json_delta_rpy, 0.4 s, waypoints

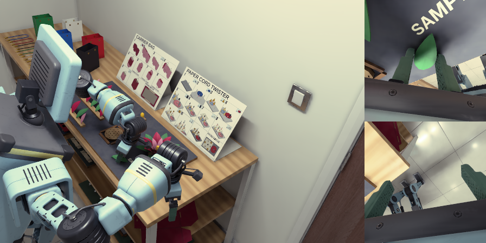R 420 -471 207, 0 0 -100, -35 -94 0, 110. L 456 -44 36, -21 27 -94, -78 -62 0, 35. Base. Camera 11 -1015 1062, 49 62 -61, 82 -57 9

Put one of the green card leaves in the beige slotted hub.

{"right": {"position": {"x": 0.0, "y": 0.3, "z": 0.1}}, "left": {"position": {"x": 0.3, "y": 0.3, "z": -1.3}, "rotation": {"roll": -0.1, "pitch": -0.2, "yaw": 0.2}}, "base": {"forward": -0.1, "left": 0.2, "turn_left": 0.0}}
